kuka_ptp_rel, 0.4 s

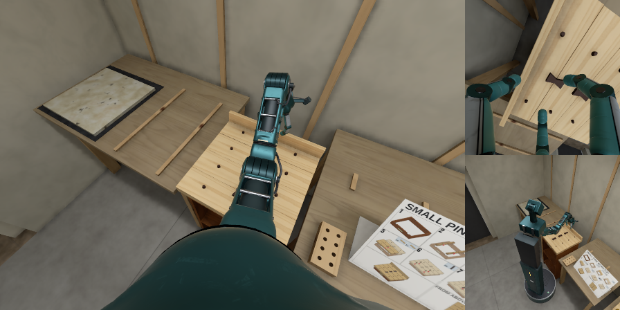R joints 18 49 72 -12 -80 -165, 646 -206 232, 4 -3 -100, -81 58 -5, 81, tips 0 -49 153, 42 24 153, -42 24 153. Torso joints 734. Base. Camera 103 -4 798, 58 -3 -82, -6 -100 0

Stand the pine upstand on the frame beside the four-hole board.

PTP_REL {A1 0.15, A2 -1.98, A3 11.71, A4 0.95, A5 -8.98, A6 -4.10}
GRIP(135.9)
SET_thumb({thumb_x 0.0, thumb_y -21.8, thumb_z 0.2})
SET_index({index_x 18.9, index_y 10.9, index_z 0.4})
SET_middle({middle_x -20.1, middle_y 11.0, middle_z 0.4})
